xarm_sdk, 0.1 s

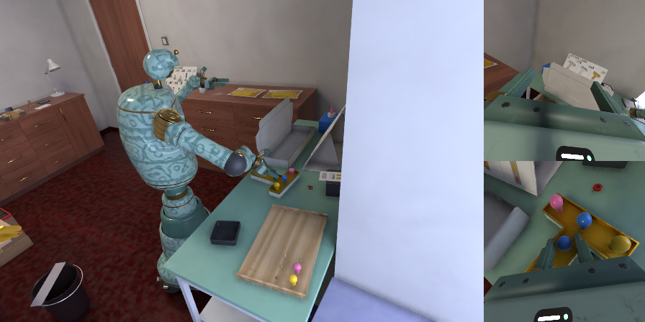R 508 -212 56, 70 -7 -71, -10 -100 0, 37. L 462 409 396, 90 -44 -7, -44 -90 7, 110. Base. Camera 81 -1339 882, 20 83 -52, 95 -30 -13
right.set_servo_cartesian([508.4, -212.0, 55.8, -180.0, -44.5, -5.7])
right.set_gripper_position(288)
left.set_servo_cartesian([462.4, 409.2, 396.4, 133.6, -84.1, 20.3])
left.set_gripper_position(850)
base.move(0.0, 0.0, 0.0)

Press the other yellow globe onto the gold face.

right.set_servo_cartesian([496.5, -224.5, 78.2, -180.0, -44.5, -7.0])
left.set_servo_cartesian([462.2, 409.2, 396.5, 133.5, -84.1, 20.5])
base.move(0.0, -0.1, 0.0)
